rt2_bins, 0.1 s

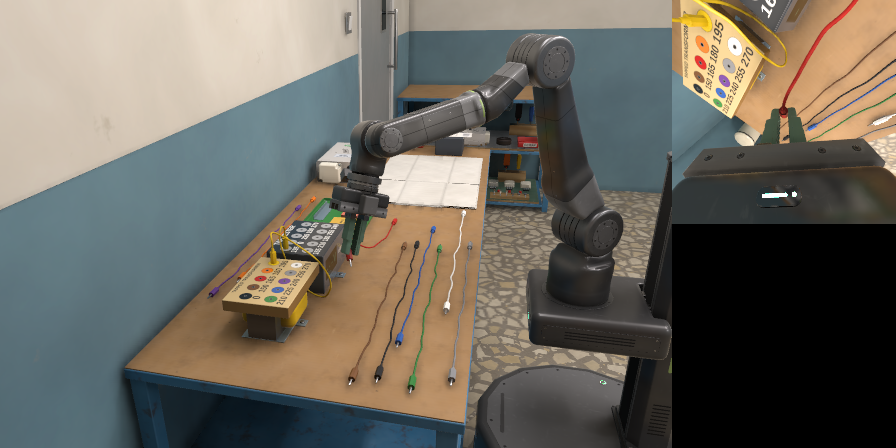R 552 335 147, 14 33 -93, -71 -62 -33, 11. Base. Camera 288 1344 628, 26 -89 -38, -96 -27 -3

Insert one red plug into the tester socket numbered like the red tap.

0 133 123 137 114 116 141 255 128 128 128
